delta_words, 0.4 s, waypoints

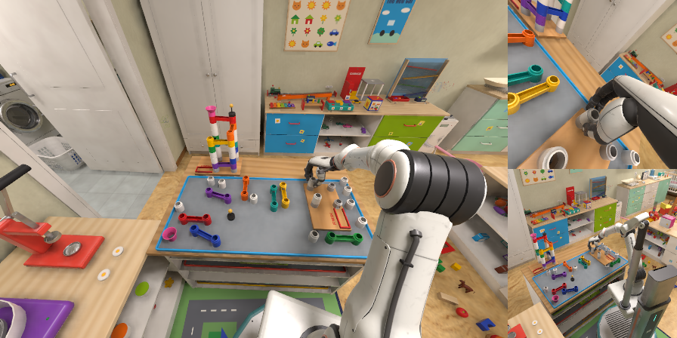R 311 671 635, 0 100 0, -31 0 95, 30, tips 21 42 176, 33 93 178, 9 93 177, -14 60 80, -31 59 72. Base. Camera 1536, 0 68 74, 100 0 0

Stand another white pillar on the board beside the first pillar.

R right 1 open 8t500495500i500504500m500503500r500500500l501500500 B500500500
